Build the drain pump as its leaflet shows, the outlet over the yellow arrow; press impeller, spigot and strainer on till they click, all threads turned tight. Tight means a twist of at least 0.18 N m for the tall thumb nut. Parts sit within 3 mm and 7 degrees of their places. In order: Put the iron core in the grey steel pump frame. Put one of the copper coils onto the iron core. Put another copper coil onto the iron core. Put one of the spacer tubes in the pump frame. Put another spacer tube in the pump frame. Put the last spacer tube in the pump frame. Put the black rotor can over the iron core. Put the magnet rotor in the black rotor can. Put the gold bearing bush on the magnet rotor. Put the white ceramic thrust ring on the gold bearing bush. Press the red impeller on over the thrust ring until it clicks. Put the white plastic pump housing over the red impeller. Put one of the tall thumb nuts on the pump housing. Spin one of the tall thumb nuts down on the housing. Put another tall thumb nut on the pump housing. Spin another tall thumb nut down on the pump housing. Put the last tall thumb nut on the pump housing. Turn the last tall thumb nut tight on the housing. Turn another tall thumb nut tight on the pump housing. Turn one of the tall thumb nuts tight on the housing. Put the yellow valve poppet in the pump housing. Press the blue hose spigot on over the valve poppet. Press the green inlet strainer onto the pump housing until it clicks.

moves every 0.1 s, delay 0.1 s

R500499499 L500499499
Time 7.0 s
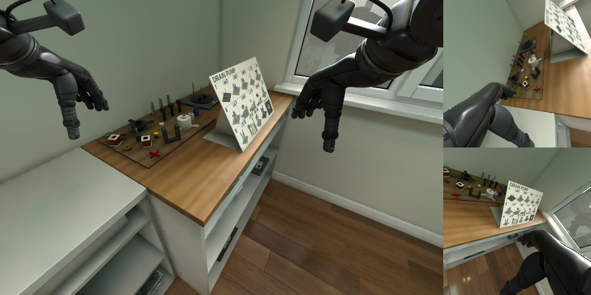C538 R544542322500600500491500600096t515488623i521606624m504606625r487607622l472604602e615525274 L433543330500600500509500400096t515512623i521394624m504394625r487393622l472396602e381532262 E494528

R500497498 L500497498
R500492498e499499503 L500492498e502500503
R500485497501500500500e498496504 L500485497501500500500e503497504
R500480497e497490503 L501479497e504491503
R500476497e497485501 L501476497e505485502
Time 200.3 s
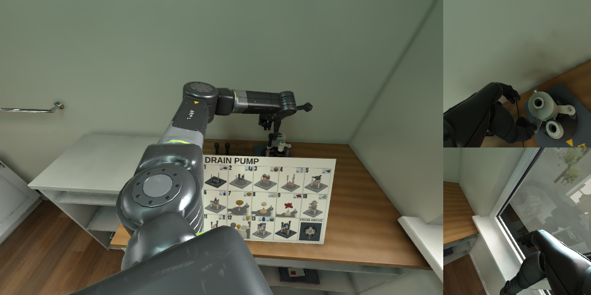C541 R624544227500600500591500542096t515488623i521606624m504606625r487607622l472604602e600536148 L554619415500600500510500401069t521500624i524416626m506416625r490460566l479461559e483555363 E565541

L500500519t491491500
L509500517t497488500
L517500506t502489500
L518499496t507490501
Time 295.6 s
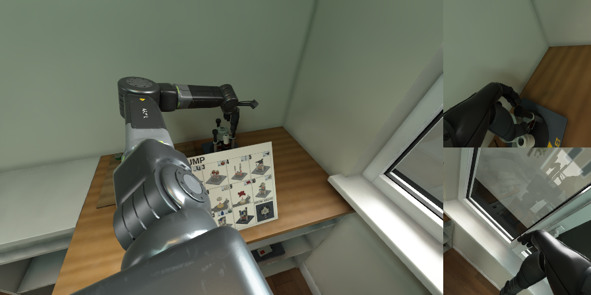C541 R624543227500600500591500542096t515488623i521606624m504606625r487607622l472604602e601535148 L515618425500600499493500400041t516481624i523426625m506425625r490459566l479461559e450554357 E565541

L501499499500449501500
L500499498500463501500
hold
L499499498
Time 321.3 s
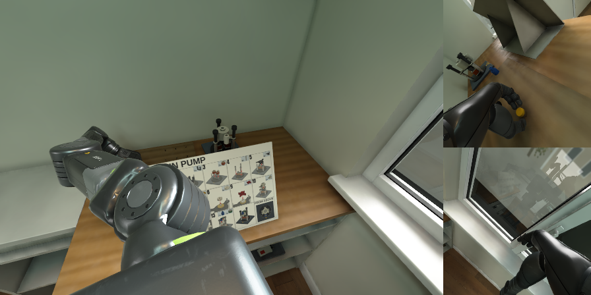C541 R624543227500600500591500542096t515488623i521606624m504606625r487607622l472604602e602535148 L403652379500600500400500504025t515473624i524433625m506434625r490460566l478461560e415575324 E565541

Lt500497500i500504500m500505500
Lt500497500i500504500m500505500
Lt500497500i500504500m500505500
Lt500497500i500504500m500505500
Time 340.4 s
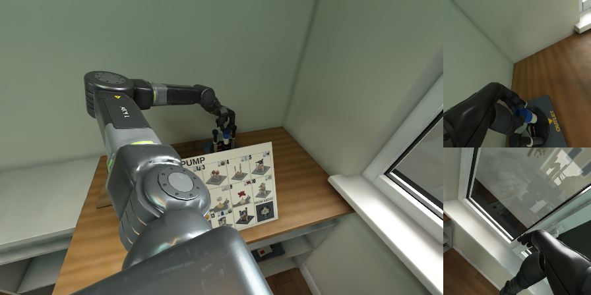C541 R624543227500600500591500542096t515488623i521606624m504606625r487607622l472604602e601535148 L506616415501600502421502438008t515467624i524445625m505445624r489457556l478458551e435544347 E565541

hold
hold
Lt502480493m500508496
L501499499
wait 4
Lt501489497i498506498m500505498
Lt500499500i500501500m500501500
Lt500501500i500499500m500499500
Lt500501500i500498500m500498500
Lt500501500i500498500m500498500
Lt500502500i500497500m500497500
Lt501507500i500490500m500490500r500502502l500501501
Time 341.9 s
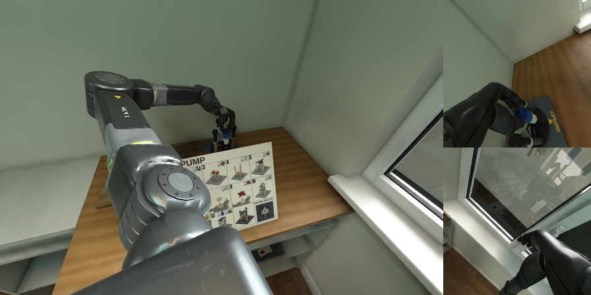C541 R624543227500600500591500542096t515488623i521606624m504606625r487607622l472604602e601535148 L506616415501600502421502438013t514470625i524442626m505443625r489457556l478458551e435544347 E565541

Lt501512499i500486499m501485500r500501504l501502505
Lt500508500i500488500l500501503
Lt500503500r500501506l501502504
Ll501502503
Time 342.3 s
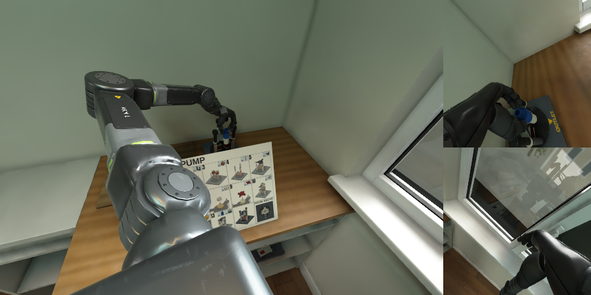C541 R624543227500600500591500542096t515488623i521606624m504606625r487607622l472604602e601535148 L506616415501600502421502438037t515480624i524428625m506428625r490459560l478460555e435544347 E565541

Li499499500r500501505
L500490499r500500502l500500502
L499473500r500500502
L490466500500498500500
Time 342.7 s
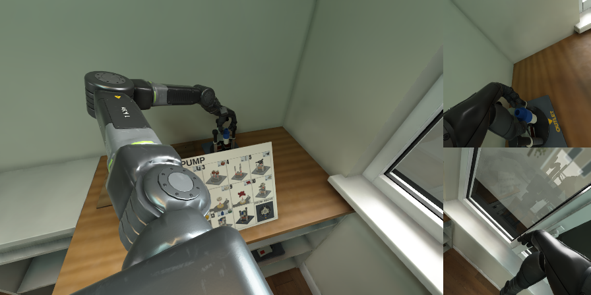C541 R624543227500600500591500542096t515488623i521606624m504606625r487607622l472604602e601535148 L506614415501600502421502438037t515479625i523427626m506427625r490460565l479462558e434544346 E565541

L473477499500493500500l500500501
L456495499500489500500
L448508499499486500500
L445514500499486500500
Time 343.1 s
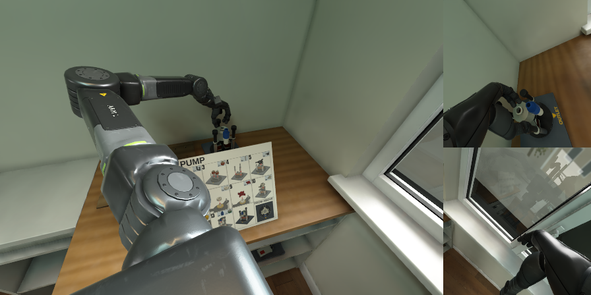C541 R624543227500600500591500542096t515488623i521606624m504606625r487607622l472604602e601535148 L494607416501600502428502430037t515479625i523427626m506427625r490460566l478461559e427538340 E565541

L445516500499486500500
L446516500500486500500
L446516500500486500500
L446516500500486501500
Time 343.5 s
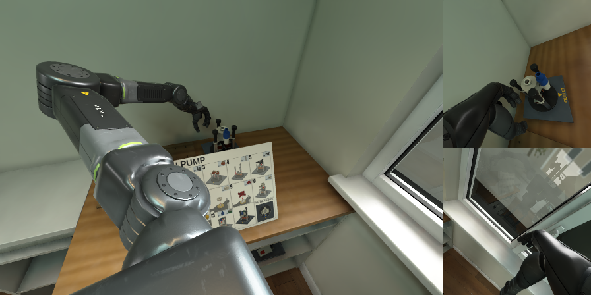C541 R624543227500600500591500542096t515488623i521606624m504606625r487607622l472604602e601535148 L475613416501600501441502419037t515479625i523427626m506427625r490460566l478461559e422536335 E565541

L446516500500486501500
L447516500500486501500
L446516500500487500500
L445516500500486500500
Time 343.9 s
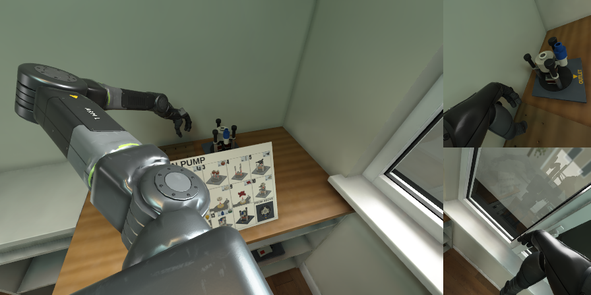C541 R624543227500600500591500542096t515488623i521606624m504606625r487607622l472604602e601535148 L451621416500600501460501408037t515479625i523427626m506427625r490460566l478461559e417537328 E565541

L446516500499486500500
L446516500499486501500
L447515500500486501500
L447515500500486501500
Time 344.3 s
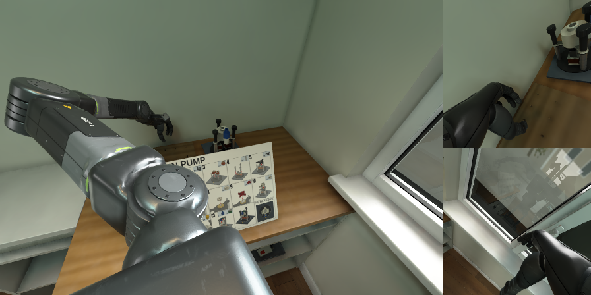C541 R624543227500600500591500542096t515488623i521606624m504606625r487607622l472604602e602535148 L432627417501600500476501403037t515479625i523427626m506427625r490460566l478461559e414542326 E565541

L447515500500487500500
L447516500500487500500
L446516500500486501500
L448515500500486501500
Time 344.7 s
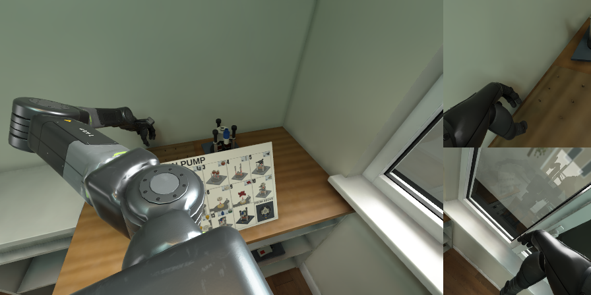C541 R624543227500600500591500542096t515488623i521606624m504606625r487607622l472604602e602535148 L407635417501600500496500400037t515479625i523427626m506427625r490460566l478461559e412553324 E565541

L450514501500487501500
L460516500500489501500
L475520500500493501500
L489519500500497501500
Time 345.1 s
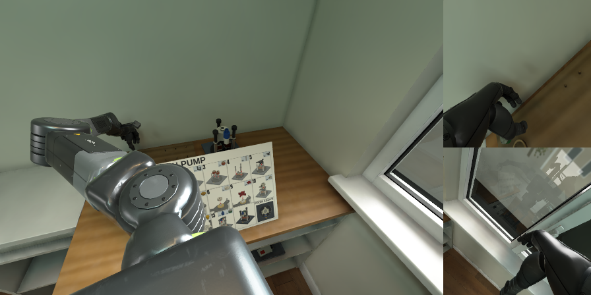C541 R624543227500600500591500542096t515488623i521606624m504606625r487607622l472604602e602535148 L389642417501600500513500401037t515479625i523427626m506427625r490460566l478461559e414564326 E565541

L497510500
hold
L501498499
hold
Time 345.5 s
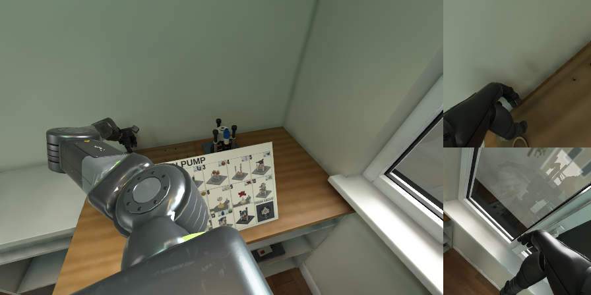C541 R624543227500600500591500542096t515488623i521606624m504606625r487607622l472604602e602535148 L387646417500600500514500401037t515479625i523427626m506427625r490460566l478461559e415567326 E565541

hold
B493501500
B480503500
B468506500
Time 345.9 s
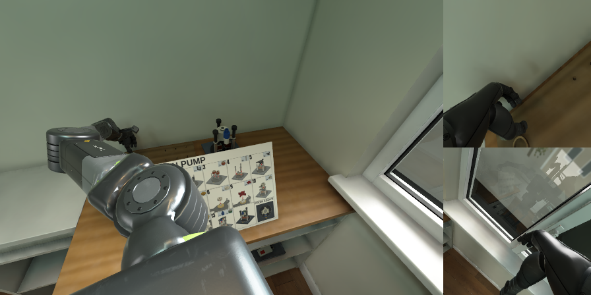C541 R624544227500600500591500542096t515488623i521606624m504606625r487607622l472604602e601535148 L386646417500600500514500401037t515479625i523427626m506427625r490460566l478461559e414567326 E565541

B461507500
B461507500
B468505500
B482503500
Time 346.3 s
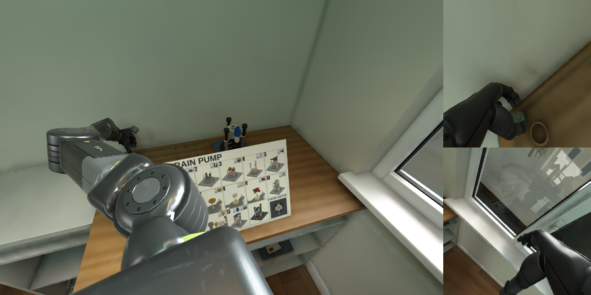C541 R624543227501600500591499542096t515488623i521606624m504606625r487607622l472604602e602535148 L387647417501600500514500401037t515479625i523427626m506427625r490460566l478461559e415567326 E565541

hold
hold
hold
hold
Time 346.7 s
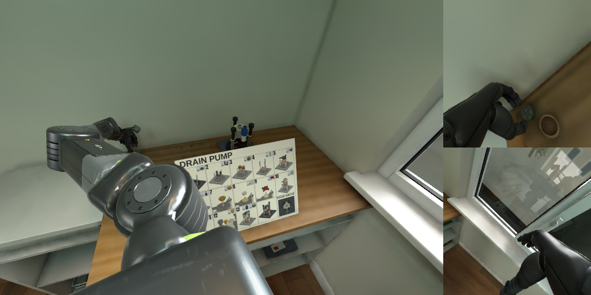C541 R626544227499600500591501542096t515488623i521606624m504606625r487607622l472604602e601536148 L388646418500600500514500401037t515479625i523427626m506427625r490460566l478461559e415567327 E565541

hold
hold
hold
hold
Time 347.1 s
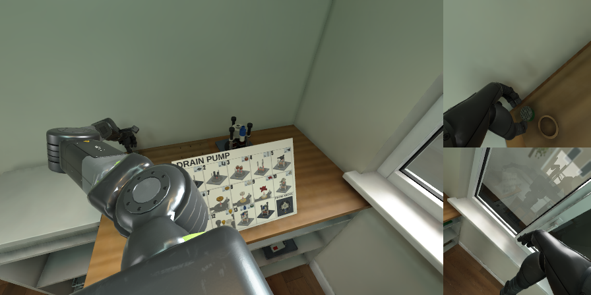C541 R624543227500600500591500542096t515488623i521606624m504606625r487607622l472604602e602535148 L387646417500600500514500401037t515479625i523427626m506427625r490460566l478461559e415567327 E565541

hold
hold
L501499499
L501504501t500506500i500495500m500494501
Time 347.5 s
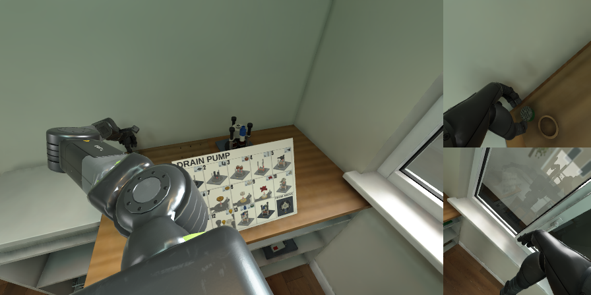C541 R624544227500600500591500542096t515488623i521606624m504606625r487607622l472604602e601535148 L387646417500600500514500401037t515479625i523427626m506427625r490460566l478461559e414567326 E565541

L502509503
L503512504m500496500
L503512502
L502512500
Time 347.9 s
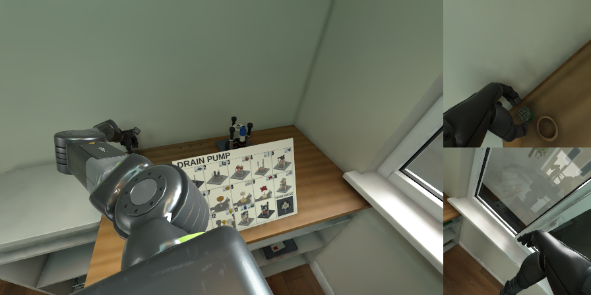C541 R624543227500600500591500542096t515488623i521606624m504606625r487607622l472604602e602535148 L387650418500600500514500401048t515485625i523422626m506422625r490460566l478461559e418572329 E565541

L501511499
L501507499
hold
hold
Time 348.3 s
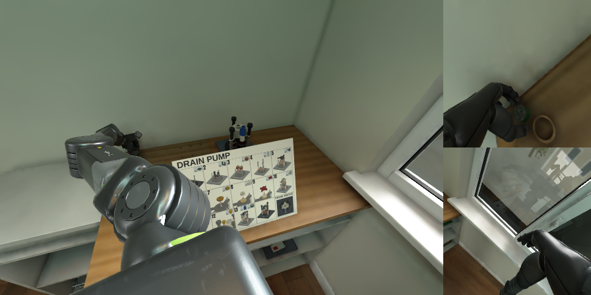C541 R624543227500600500591500542096t515488623i521606624m504606625r487607622l472604602e602535148 L387654418500600500514500401048t515485625i523422626m506422625r490460566l478461559e419576329 E565541

hold
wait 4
Lt500493500i500505500m500505500
hold
Li500505500
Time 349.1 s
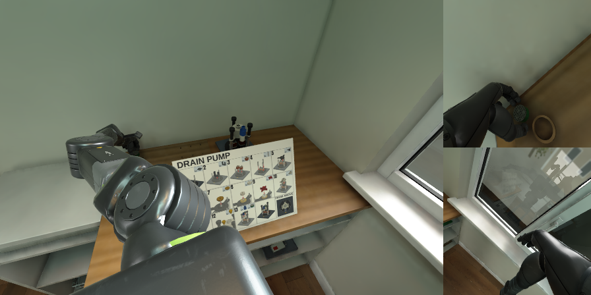C541 R624543227500600500591500542096t515488623i521606624m504606625r487607622l472604602e602535148 L387654418500600500514500401043t515482625i523424626m506424625r490460566l478461559e419576330 E565541

L502498499t500495500i500506500m500505500
Lt500496500i500505500m500505500
Lt500495500i500506500
Lt500500499i500501500m500505500
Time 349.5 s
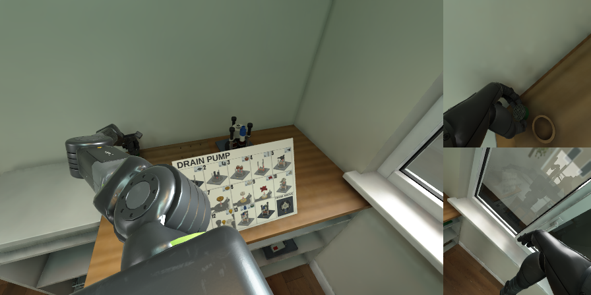C541 R624543227500600500591500542096t515488623i521606624m504606625r487607622l472604602e602535148 L387654418500600500514500401031t515476625i524431626m506431625r490460566l478461559e419575329 E565541

Lm500505500
Lt500498499i500502499m501500500
Lt501491499i500505499m500500499r500500499
Lt501487498i500506499m500502499r500500497l501499498
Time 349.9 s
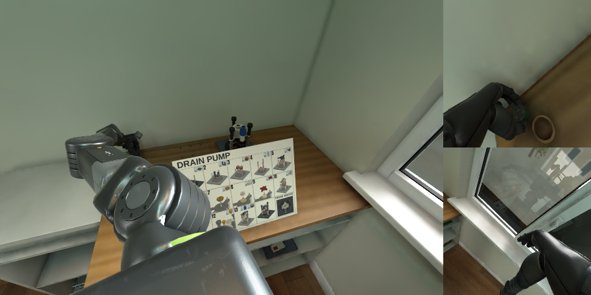C541 R624543227500600500591500542096t515488623i521606624m504606625r487607622l472604602e602535148 L387654418500600500514500401030t515477624i524432625m506432625r490460566l478461559e419575329 E565541

Ll501499497
Lt501491499m500504499r500500497
Lt501491498i499507498r500500497l501499498
L501489499l501499498e495497496
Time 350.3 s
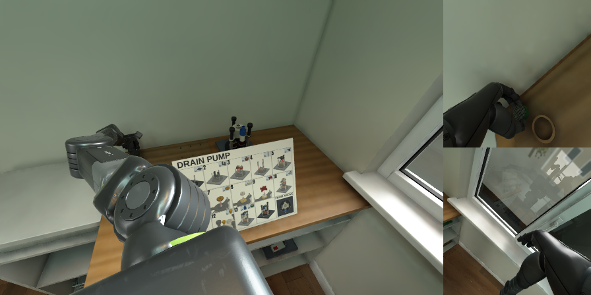C541 R624543227500600500591500542096t515488623i521606624m504606625r487607622l472604602e602535148 L387654418500600500514500401028t515475624i524432626m506432625r490460563l479460556e419575329 E565541

L502473499r500500497l500499498e488485490
L511462500500502500500e484473487
L528463502501506500500i499505499r500499497l500500498
L543471504501511500500t501489498i499506499r500499497l500499498
